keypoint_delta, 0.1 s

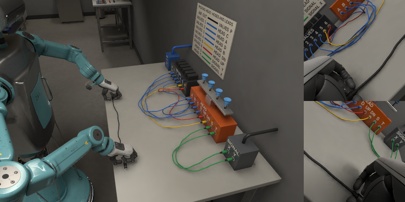R -109 720 536, 0 100 0, 97 0 25, 7, tips 18 31 106, 18 63 108, 6 43 74. L -223 720 970, 0 100 0, -98 0 -18, 7, tips 18 -31 106, 18 -63 108, 6 -43 74. Base. Camera 716, 0 60 80, 100 0 0

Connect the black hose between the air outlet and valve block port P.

R500500500505500501496500499t500503500i500497500m500500499 L500500500504501502495501500t500498500i500503500m500500500 B500500500
